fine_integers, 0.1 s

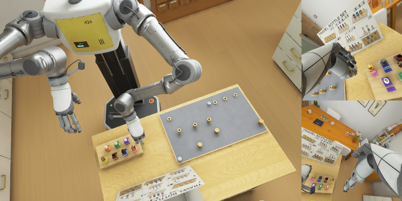R 563 11 547, 0 0 -100, 100 0 0, 104, tips 9 -10 133, 25 112 135, 7 113 135, -11 113 131. L 538 174 170, 0 -1 -100, -91 -41 0, 16, tips 16 -32 134, 26 -64 136, 6 -65 135, -11 -47 60. Base. Camera 951 365 1253, -51 -9 -86, 5 99 -13
56251,1081,54734,22211,22211,-59,10370,876,-996,13307,2490,11223,13492,653,11267,13535,-1139,11307,13135,53752,17394,16966,26313,-17072,42,1609,1553,-3205,13392,2631,-6363,13575,615,-6504,13458,-1097,-4692,6042,0,0,0

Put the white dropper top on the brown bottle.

56244,1051,54759,22214,22220,-50,10370,876,-993,13308,2491,11222,13493,655,11266,13535,-1140,11305,13136,55523,12108,17764,27236,-15709,67,127,1656,-4816,12880,2443,-5383,13257,595,-5837,13170,-1096,-4700,6044,5,-11,0
